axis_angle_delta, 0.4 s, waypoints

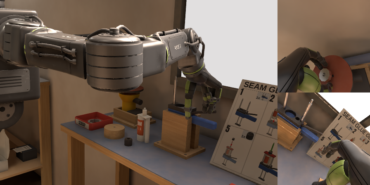R 458 -388 205, 1 0 -100, 99 12 1, 70, tips 15 4 125, 24 89 125, 6 90 126, -10 40 66, -22 39 60. L 599 152 166, 1 0 -100, -87 -49 0, 40, tips 15 -19 124, 24 -74 126, 6 -75 125, -10 -41 65, -22 -39 59. Base. Camera -193 -981 465, 58 78 -24, 81 -59 4

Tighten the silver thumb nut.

right position: 0.0 0.0 0.0; gripper: 7.1; thumb: 0.0 0.0 0.0; index: 0.0 0.1 0.0; middle: 0.0 0.1 0.0; ring: 0.0 0.0 -0.1; little: 0.0 0.0 0.0
left position: -0.1 0.0 -0.1; rotation: 0.01 0.02 1.00 50.8; gripper: 2.9; thumb: 0.0 -0.3 0.0; index: 0.0 0.3 0.0; middle: 0.0 0.1 0.0; ring: 0.0 0.1 0.0; little: 0.0 0.1 0.1
